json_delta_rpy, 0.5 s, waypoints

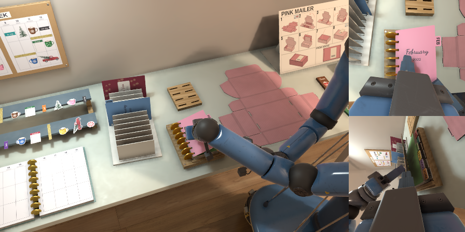R 479 -186 81, 75 -63 -20, -31 -7 -95, 1. L 569 -230 82, 3 -57 -82, -100 -5 0, 0. Base. Camera 759 470 1035, -10 -64 -77, -99 12 3

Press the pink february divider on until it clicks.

{"right": {"position": {"x": -0.1, "y": 0.1, "z": 0.1}, "rotation": {"roll": -0.6, "pitch": 0.1, "yaw": 0.1}, "grip": 0.13}, "left": {"position": {"x": -0.1, "y": -1.0, "z": -11.4}, "rotation": {"roll": 0.4, "pitch": -0.2, "yaw": 0.3}}, "base": {"forward": 0.5, "left": 0.1, "turn_left": 0.0}}
